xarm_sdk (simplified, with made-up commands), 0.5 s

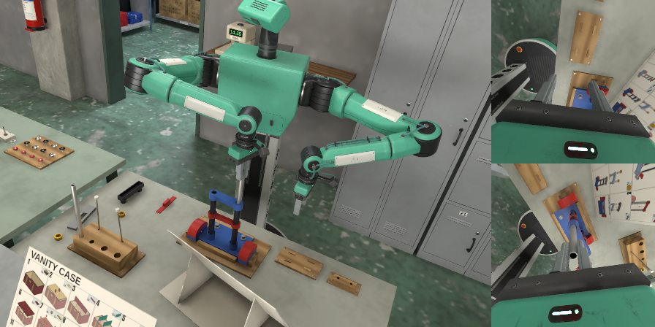R 476 49 379, 0 0 -100, 89 -46 0, 15. L 387 259 240, 0 -1 -100, 98 -21 0, 60. Base. Camera 1537 269 1141, -82 -16 -55, -26 96 10
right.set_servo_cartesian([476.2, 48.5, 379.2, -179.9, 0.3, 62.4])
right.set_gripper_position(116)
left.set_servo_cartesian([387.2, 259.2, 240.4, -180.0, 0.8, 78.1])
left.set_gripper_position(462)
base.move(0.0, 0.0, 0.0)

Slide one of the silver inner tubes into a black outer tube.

right.set_servo_cartesian([475.7, 48.4, 301.6, -179.9, 0.3, 62.4])
right.set_gripper_position(0)
left.set_servo_cartesian([387.3, 259.2, 240.4, -179.9, 0.7, 78.1])
